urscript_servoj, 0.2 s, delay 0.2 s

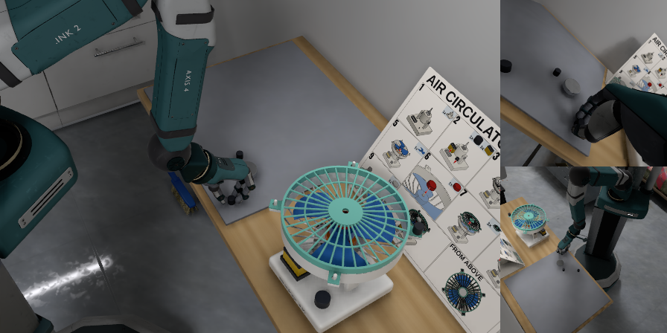R joints 39 61 132 -50 0, 369 -231 25, 0 0 -100, 78 -63 1, 12, tips 15 32 124, 21 59 125, 4 60 125. Torso joints 769. Base. Camera -249 -594 926, 59 30 -75, 45 -89 -1
servoj([0.6818, 1.0572, 2.3113, -0.8779, -0.0016])
rq_move(222)
set_thumb([0.015, 0.032, 0.124])
set_index([0.021, 0.059, 0.125])
set_middle([0.004, 0.060, 0.125])
set_torso([0.769])
set_base([0.000, 0.000, 0.0000])

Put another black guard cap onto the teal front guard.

rq_move(255)
set_thumb([0.015, 0.036, 0.124])
set_index([0.021, 0.055, 0.125])
set_middle([0.004, 0.057, 0.125])
set_base([0.000, 0.000, 0.0004])
